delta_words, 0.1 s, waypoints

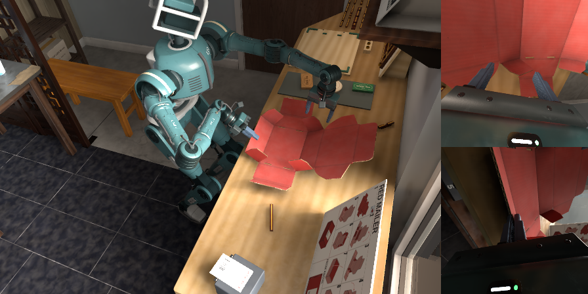R 43 1105 1079, 73 62 -29, 57 -79 -23, 3. L 303 1016 1098, -11 99 7, -83 -13 54, 82. Base. Camera 1145, -7 73 68, 100 10 0

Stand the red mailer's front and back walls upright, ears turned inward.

R right 10 up 9 away 4 tipaway 5 cw 3 tipleft 11 close 3 L right 0 ccw 1 B500500500
